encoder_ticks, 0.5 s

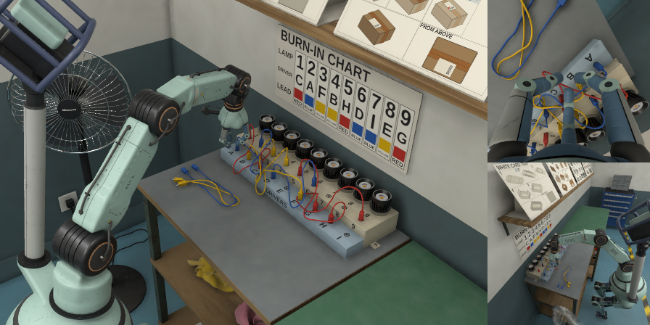R joints -17 28 65 5 69 0, 572 209 133, 7 17 -98, 96 25 11, 20, tips 0 -18 147, 16 9 147, -16 9 147. Torso joints 119. Base. Camera -354 -1086 1161, 49 65 -57, 80 -60 0
1851,2367,2783,2105,2837,2048,20,0,-18,147,16,9,147,-16,9,147,119,0,0,2048

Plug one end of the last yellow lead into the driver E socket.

1827,2417,2745,2136,3016,2204,20,0,-18,147,16,9,147,-16,9,147,119,0,0,2048
